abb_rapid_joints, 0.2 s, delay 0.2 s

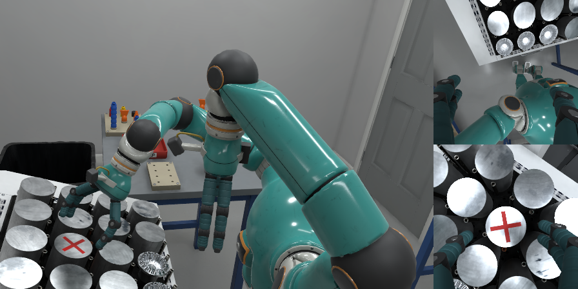R joints 132 38 -70 94 -96 75 -60, 531 123 1068, 44 37 -82, 82 -54 19, 97, tips 0 -58 146, 12 56 147, -12 56 147. L joints 42 142 33 98 -25 116 -44, 262 264 1244, 0 0 -100, 0 -100 0, 126, tips 0 75 145, 12 -74 147, -12 -74 147. Torso joints 384. Base. Camera 276 811 1630, -1 -90 -43, -99 -5 12
T_ROB_R: MoveAbsJ [132.4,38.4,-69.6,94.2,-96.0,75.0,-60.3], vmax, fine, tool0;
T_ROB_R: g_MoveTo 96.7;
T_ROB_R: Set_thumb [0.0,-58.1,145.8];
T_ROB_R: Set_index [11.5,55.7,146.8];
T_ROB_R: Set_middle [-11.5,55.7,146.8];
T_ROB_L: MoveAbsJ [42.1,141.8,32.8,97.8,-25.4,115.6,-44.5], vmax, fine, tool0;
T_ROB_L: g_MoveTo 126.1;
T_ROB_L: Set_thumb [0.0,75.2,145.4];
T_ROB_L: Set_index [11.5,-74.1,146.5];
T_ROB_L: Set_middle [-11.5,-74.1,146.5];
Set_torso [384.4];
Set_base [0.0,0.0,0.0];

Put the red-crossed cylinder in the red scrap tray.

T_ROB_R: MoveAbsJ [132.0,38.1,-69.8,93.9,-96.4,74.5,-60.5], vmax, fine, tool0;
T_ROB_R: g_MoveTo 90.5;
T_ROB_R: Set_thumb [0.0,-54.6,146.0];
T_ROB_R: Set_index [11.5,51.3,146.7];
T_ROB_R: Set_middle [-11.5,51.3,146.7];
